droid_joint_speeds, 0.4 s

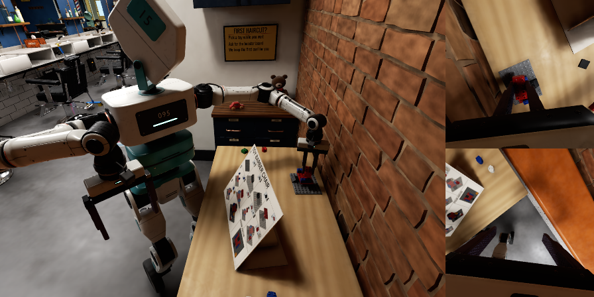R joints 116 55 -99 108 -72 97 -127, 420 -261 318, 0 0 -100, 0 -100 0, 128. L joints 76 71 -87 74 88 -79 -53, 459 537 106, 0 0 -100, -83 -56 0, 30. Torso joints 347. Base. Camera 944 -321 819, -68 50 -53, 62 79 -5

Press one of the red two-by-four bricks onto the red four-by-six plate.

[0.00, 0.00, 0.00, 0.00, 0.00, 0.00, 0.00, 0.00, -0.09, 0.08, 0.03, -0.19, 0.06, 0.06, 0.28, 1.00, 0.000, 0.000, 0.000, 0.000]
